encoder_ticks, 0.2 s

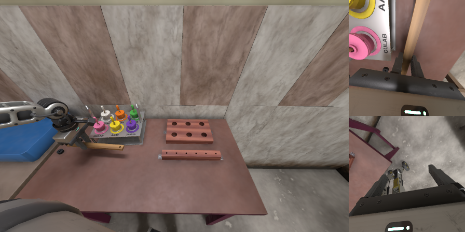R joints 105 101 -94 129 -85 101 -131, 270 -400 1053, 0 0 -100, -34 -94 0, 110. L joints 60 97 -87 107 -94 64 113, 295 492 890, 0 0 -100, -98 -21 0, 21. Torso joints 463. Base. Camera 120 23 1342, 70 21 -68, 28 -96 0
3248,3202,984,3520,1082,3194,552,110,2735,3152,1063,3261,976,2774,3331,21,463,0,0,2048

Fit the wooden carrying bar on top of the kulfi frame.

3249,3202,984,3519,1083,3195,552,110,2832,3168,1088,3275,1005,2893,3325,10,462,0,0,2048
